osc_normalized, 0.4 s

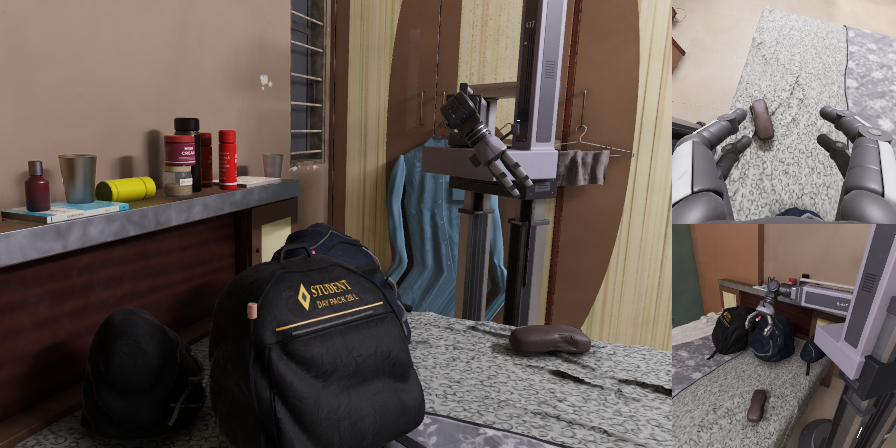R 306 464 440, -41 50 -76, 67 73 12, 82, tips 18 -49 147, 18 48 147, -18 48 147, -18 -48 146. Camera 1339 1399 583, -48 -86 -18, -88 48 2

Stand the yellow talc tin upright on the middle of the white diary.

[0.578, -0.212, 0.016, 0.092, -0.110, -0.321, -0.30, 0.000, 0.000, 0.000, 0.000, 0.000, 0.000, 0.000, 0.000, 0.000, 0.000, 0.000, 0.000]
